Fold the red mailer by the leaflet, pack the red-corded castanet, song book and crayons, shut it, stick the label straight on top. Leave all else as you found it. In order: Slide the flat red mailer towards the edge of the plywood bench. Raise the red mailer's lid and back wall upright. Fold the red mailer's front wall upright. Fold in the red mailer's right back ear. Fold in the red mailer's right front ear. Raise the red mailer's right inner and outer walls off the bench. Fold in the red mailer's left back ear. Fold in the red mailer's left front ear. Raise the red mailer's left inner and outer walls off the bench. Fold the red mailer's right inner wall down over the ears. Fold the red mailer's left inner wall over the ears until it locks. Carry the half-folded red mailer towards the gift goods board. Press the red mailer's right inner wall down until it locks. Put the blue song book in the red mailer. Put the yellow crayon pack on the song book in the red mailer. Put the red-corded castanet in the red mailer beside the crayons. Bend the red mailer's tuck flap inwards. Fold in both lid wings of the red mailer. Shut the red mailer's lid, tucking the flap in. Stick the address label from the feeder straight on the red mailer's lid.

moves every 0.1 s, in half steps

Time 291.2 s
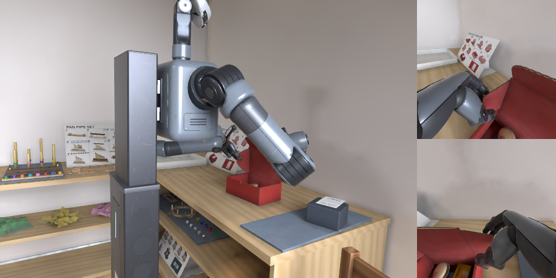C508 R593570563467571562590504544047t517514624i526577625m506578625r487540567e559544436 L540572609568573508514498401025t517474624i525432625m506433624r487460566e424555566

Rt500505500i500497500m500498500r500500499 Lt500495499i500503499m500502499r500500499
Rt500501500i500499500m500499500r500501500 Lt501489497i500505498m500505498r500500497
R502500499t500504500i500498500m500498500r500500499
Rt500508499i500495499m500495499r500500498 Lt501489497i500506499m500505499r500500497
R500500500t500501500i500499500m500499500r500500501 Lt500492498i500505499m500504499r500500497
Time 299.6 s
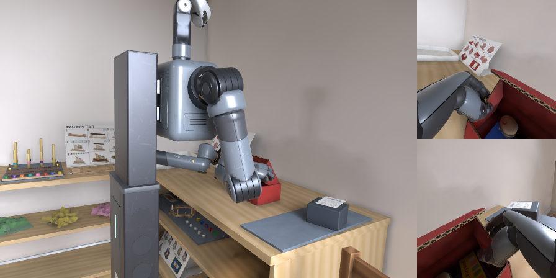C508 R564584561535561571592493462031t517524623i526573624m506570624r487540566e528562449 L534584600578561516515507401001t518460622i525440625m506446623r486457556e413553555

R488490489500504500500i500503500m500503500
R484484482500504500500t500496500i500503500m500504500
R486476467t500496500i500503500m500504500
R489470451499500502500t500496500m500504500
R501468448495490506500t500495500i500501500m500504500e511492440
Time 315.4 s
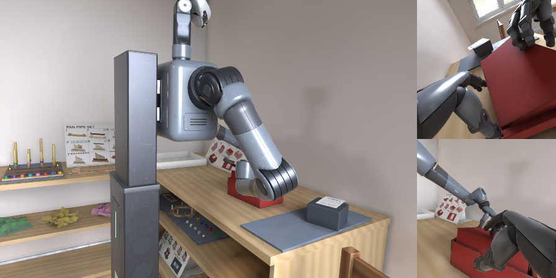C508 R542585564484570570565454561065t517506624i527588625m506588625r487541566e546551429 L570599600484598486435500576095t518506622i529395624m506395625r487460567e488524600

R486524489481500520500t500497500i500502500m500502500r500498502 Lt499504500
R489524491480500518500t500495500i500504500m500504500r500498502 Lt499504500
R492524494482500518500m500502500r500499500
R494522495488500514500r500500499
R495520497490500509500
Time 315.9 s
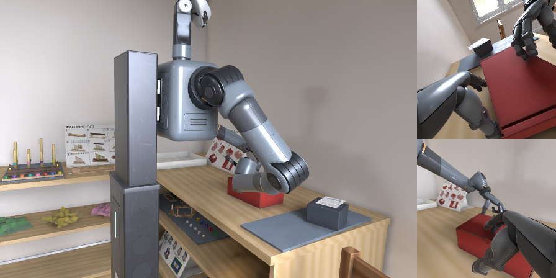C508 R539592561471576558571476567076t517501624i528592625m506595625r487540567e554547431 L570600600484598486435500576096t517511622i529395624m506395625r487460567e488524600

R497516497493500506500m500498500
R499510498497500503500m500497500
Rm500496500
hold
Rm500494501
Rm500493501
Rm500493501
Rm500492501
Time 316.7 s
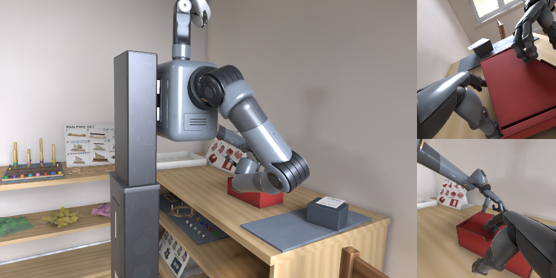C508 R539593561470577557571477567077t517501624i528592625m506596624r487540567e554547432 L570599600484598486435500576096t517511622i529395624m506395625r487460567e488524600

R500508500
R500502500m500491501 L502496501
R499492498 L506488505t500498501i500502501m500501500
R500470492497500503500m500491500 L508474506t500496501i500504501
R504446484t500501500m500498500e534464490 L506460505500498500500t500499501
R510428472500498500500m500504500e543448475 L504448501t500496501i500504500m500504500
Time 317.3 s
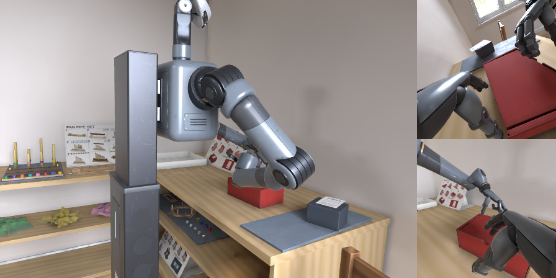C508 R539589560469577556571479567073t517501624i528592625m506587625r487540567e558543430 L571596601484598486435500576094t517508623i528400625m506396625r487460567e488522602

R516422462501494498500i500499500m500503500e541438463 L500442500t500494500i500501499m500506500
R522428456501486496500t500502500i500500499m500500499 L498438499t500496501i500499499m500504500
R530440453502478491500t500509500i500497500m500492499r500501498 L495436497t500496500i500499498m500506500
R534454454503472489500t500503500m500497500r500501500 L492434494t500493500i500503498
R535460456503470489500t500504500i499494500m500497500 L492430494m500506500
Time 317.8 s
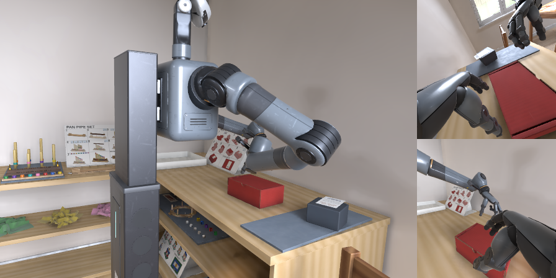C508 R546570548466579552559474577064t517507624i528590625m506585624r487540566e568523418 L570578600484598486434500575079t517501625i528407626m506404625r487460567e482515608

R535462456503468489500t500503500r500500501 L489430493t500493499i499506499m500509500
R537464456502466487500i500496500m500497500 L489434493t500496500i500501500m500505500
R535466458502466487500t500504500i499495500m500496500 L492452494t500483500i499508500m500511499r500500498
R537466457502466487500t500504500i499495500m500495500 L496466495t500497500i500502500m500503500r500500501
R537466457502466487500i500495500m500495500 L503484497501506496500t500499500i500503500m500503500r500500501
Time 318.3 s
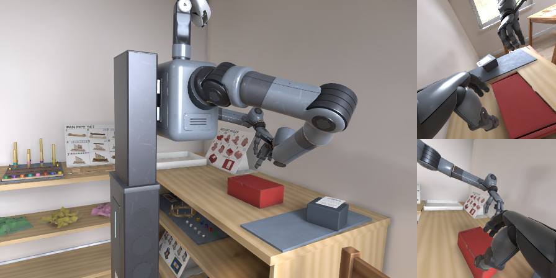C508 R555561536462582543529467590055t517511624i527582625m506581624r487541567e571502410 L568563599484598486434500575056t517487624i527415625m506415624r487460566e478508612

R537466457502466487500t500504500i500495500m500495500 L509498495501514489500t500497500i500502500m500504500r500500499
R535466456503466489500t500504500i500495500m500495500e497454489 L518506490503524482500t500489499i500505500m500507499r500500497
R535466456503466489500t500506500i500495500m500495500e495466489 L525508486505534474500t500500499i500502500m500501500r500500501
R535466456502466487500t500504500i500495500m500495500 L534508481508546464500r500500502
R535466456502466487500t500506500i500495500m500495500 L542510479511552459500t500506500i500500499m500498500r500500502
